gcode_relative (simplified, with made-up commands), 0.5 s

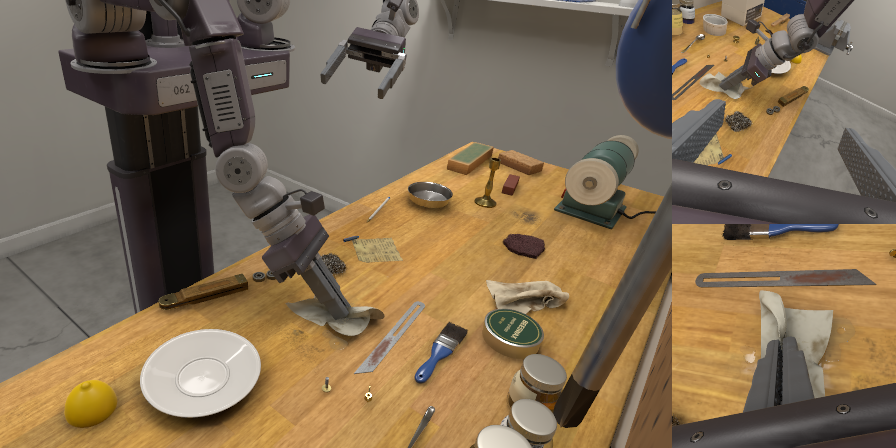R 607 -168 918, 58 22 -79, 35 -94 0, 2. L 382 124 1180, 21 -87 -44, -96 -27 8, 110. Camera 949 -641 1395, -53 69 -49, 77 63 6

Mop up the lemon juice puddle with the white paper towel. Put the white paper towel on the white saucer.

T1 G91 G1 X0.0 Y0.1 Z1.0 A0.0 B0.0 C0.0 S5.5
